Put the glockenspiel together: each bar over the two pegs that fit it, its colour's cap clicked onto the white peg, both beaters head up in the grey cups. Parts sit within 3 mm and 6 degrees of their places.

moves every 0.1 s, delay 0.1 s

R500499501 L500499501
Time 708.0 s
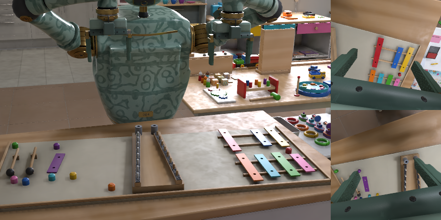C520 R457590592500600500598500519110e390552615 L551593598500600499598500519110e592558655

B501500500
B503500498
R500500500 L500500500 B506499496
B509498495
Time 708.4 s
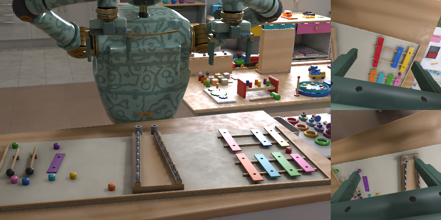C520 R457590592500600500598500519110e390551615 L551593597500600499598500519110e592557654

B512498494
B515498492
B518498490
B519497489
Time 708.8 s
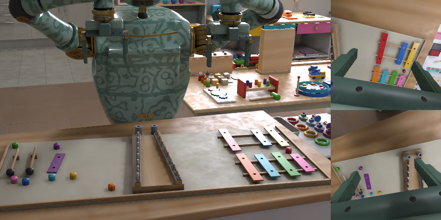C520 R455590586500600500599500517110e388551611 L549593590500600499599500517110e591558647

B520496489
B521496489
B523497488
B523497487
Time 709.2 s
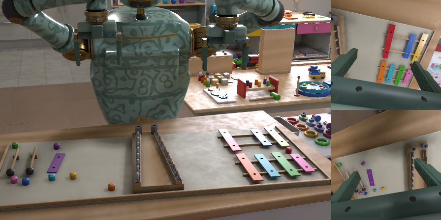C520 R450590578500600500599500513110e385551605 L545593578501600499599500513110e589557634

B522497488
B521497488
B520497489
B518497490
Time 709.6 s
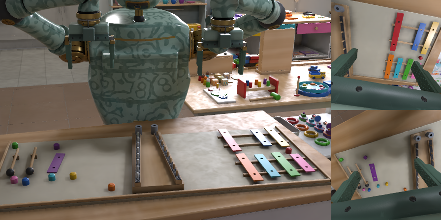C520 R446590569500600500600500510110e382552599 L540593566500600499600500509110e587557620

B516497491
B514498492
B512498494
B509499496
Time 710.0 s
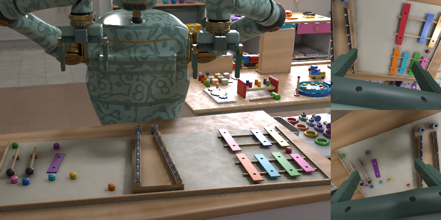C520 R442590563500600500600500507110e379551594 L537593557501600499600500507110e584557609

B505499497
hold
hold
hold
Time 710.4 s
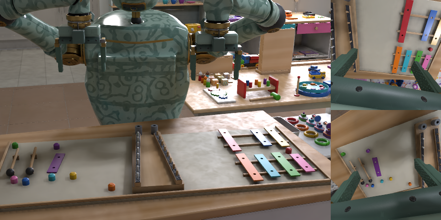C520 R441590561500600500600500506110e378552593 L535593555500600499600500506110e583557606

hold
hold
hold
R498504498500500500493 L503501500500504500497
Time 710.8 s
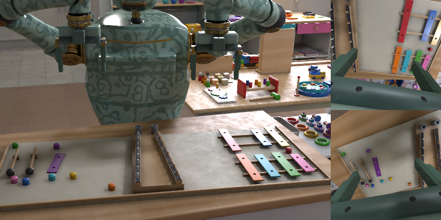C520 R441590561500600500600500506110e378552593 L536593555500600499600500506110e583558606

R496511493500500500473 L506503499500509500490
R492522486500501500500 L511507496500516500500
R488531481500501500477 L516509495500522500491
R486537478500502500500 L519511494500527501500
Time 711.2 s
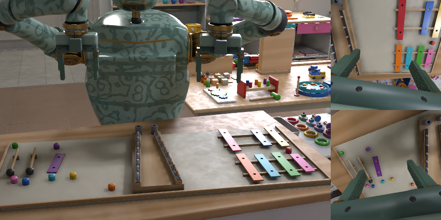C520 R439598557500600500600500506068e376554592 L539595554500600499599499488091e585560605

R485540477500502500479 L520512493500529501491
R485542476 L521513493500530500500
R485543476499501500497 L521513494500530500491
R485543476499502500500 L521514494500530500500e508516501
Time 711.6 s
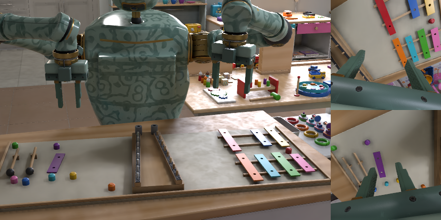C520 R433616546500600501600500504036e373564588 L548600551499600500585500447073e589569605

R486542477e497514496 L521514494500530500491e507513502
R487540479499501499500e498521494 L521514493500530500500e506514502
R489534482499501499500 L522514494499530500491e506512502
R492526488500501500500 L521515494499530499500
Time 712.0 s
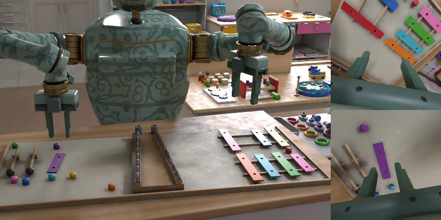C520 R427634537500600500600500501036e372573585 L557607548499600500553501415055e592576606

R495516492 L521516493500530500491
R498507496 L521516493500530500500e504515501
L521516494499531500493e504515501
L521515494499531500500e503516500
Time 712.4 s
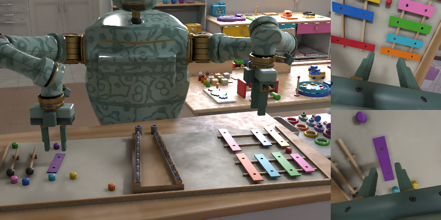C520 R425640533500600500600500501036e372578584 L566614544500600500510500400039e594582606

L521516494500530500497
L521517493500530500500
L521517494499530500500e502514501
L521518494499530500500
